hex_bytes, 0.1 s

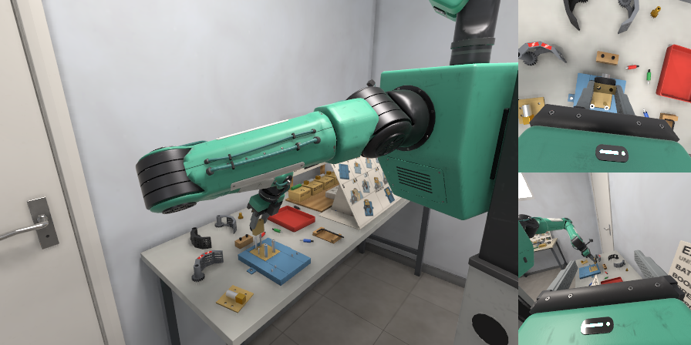R 370 111 1191, -87 7 -48, -48 -5 87, 110. L -22 425 824, -29 90 33, 72 -2 69, 39. Base. Camera 546, -1 30 95, 100 5 0

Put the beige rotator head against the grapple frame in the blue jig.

8008008008008008000007FB7F8812800800800B84800800800
